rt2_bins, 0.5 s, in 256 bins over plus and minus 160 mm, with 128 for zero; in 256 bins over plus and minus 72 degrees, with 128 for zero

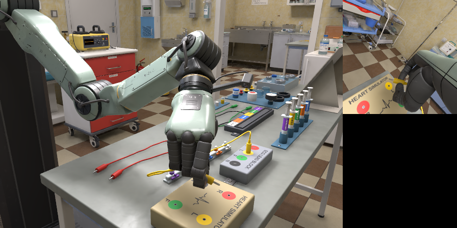R 798 20 99, 14 -10 -98, 49 -86 16, 1, tips 22 41 128, 25 68 131, 8 54 76, -13 52 68. Base. Camera 1053 -318 375, -66 68 -33, 72 70 1

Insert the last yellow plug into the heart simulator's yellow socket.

0 132 125 137 99 153 159 255 129 134 126 129 124 125 128 128 128 128 128 128 128 128 128
